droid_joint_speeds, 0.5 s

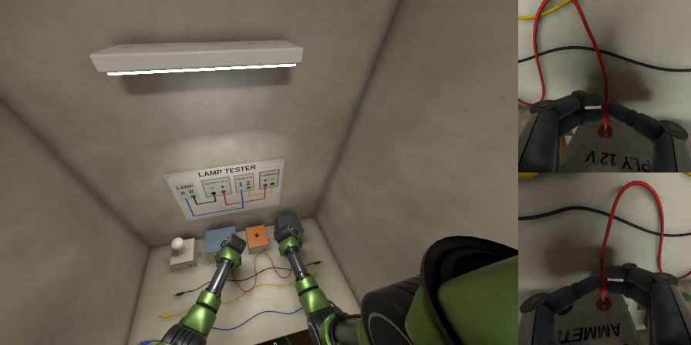R joints -2 0 84 -34 -83 -87, 460 -257 892, 1 10 -99, -7 99 10, 5, tips 0 -14 127, 12 8 130, -12 8 130. L joints -30 8 74 -29 -95 -65, 461 46 894, 1 -15 -99, 10 98 -15, 5, tips 0 13 127, 12 -9 129, -12 -9 129. Torso joints 831. Base. Camera 114 -19 1843, 72 -16 -68, -22 -98 0

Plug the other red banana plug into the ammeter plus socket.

[0.00, 0.07, -0.07, 0.00, 0.00, 0.00, 1.00, 0.000, 0.000, 0.000, 0.000, 0.000, 0.000, 0.000, 0.000, 0.000, 0.02, 0.07, -0.08, 0.00, 0.02, -0.01, 1.00, 0.000, 0.000, 0.000, 0.000, 0.000, 0.000, 0.000, 0.000, 0.000, 0.000, 0.000, 0.000, 0.000]
